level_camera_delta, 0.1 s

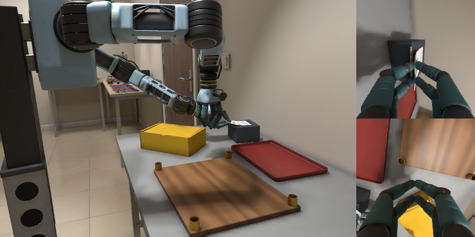R 104 259 952, 0 100 0, -86 0 -52, 0, tips 18 -8 130, 19 5 131, -19 5 131, -19 -8 131. L 208 308 1184, 91 39 12, 39 -92 5, 0, tips 19 5 130, 19 -6 130, -19 -6 130, -19 5 131. Base. Camera 401, -1 24 97, 100 4 0

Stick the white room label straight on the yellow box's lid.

R499500500500500500500t500503499i500495499m500495498r500504498 L491466500501500494500t500486493i500521487m500522487r500477485 B500500500
